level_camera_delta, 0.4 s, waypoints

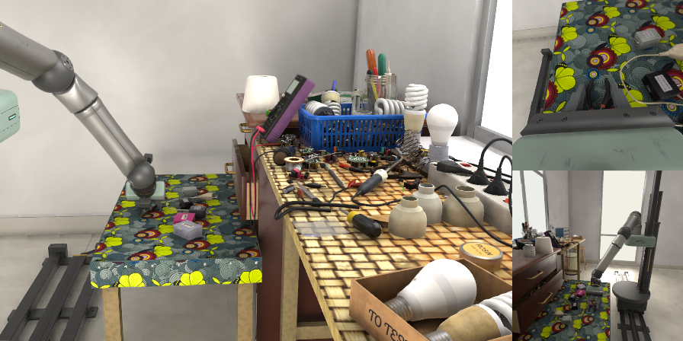R -324 568 1590, -7 64 77, 100 0 8, 47. Base. Camera 1005, 0 28 96, 100 -1 0

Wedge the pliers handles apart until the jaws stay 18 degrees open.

R500501500500500500515 B500500500
